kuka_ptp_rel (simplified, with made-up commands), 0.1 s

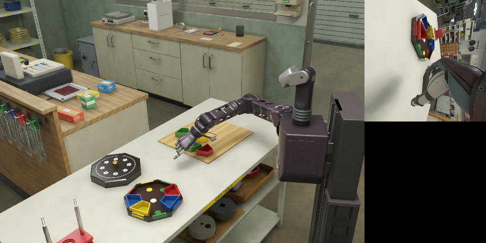R joints 74 61 -80 111 58 -44 -19, 553 -186 93, 53 -23 -82, 40 92 0, 50, tips 12 -3 105, 12 82 106, 5 36 62, -9 34 55, -18 33 50. Torso joints 590. Base. Camera 220 1241 1013, 19 -87 -46, -98 -19 -5

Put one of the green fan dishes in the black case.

PTP_REL {A1 -0.57, A2 3.88, A3 0.01, A4 0.58, A5 1.96, A6 2.02, A7 -3.37}
GRIP(49.6)
